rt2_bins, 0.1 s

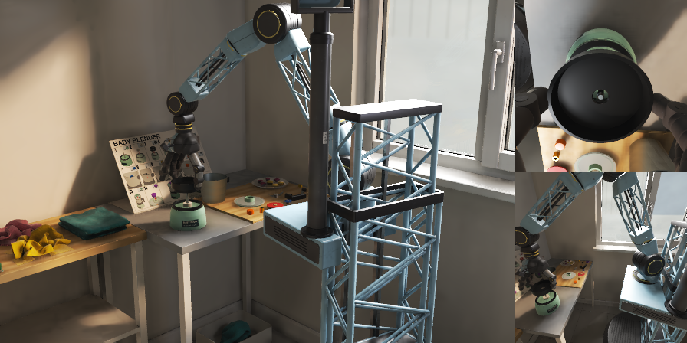R 599 293 174, 0 -1 -100, 97 25 0, 101, tips 0 -64 176, 30 99 175, 0 60 178, -30 99 175. Base. Camera -1301 1128 776, 83 -49 -27, -51 -86 0

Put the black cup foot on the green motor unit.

0 128 128 116 128 128 128 112 128 128 128 128 128 128 128 128 128 128 128 128 128 128 128
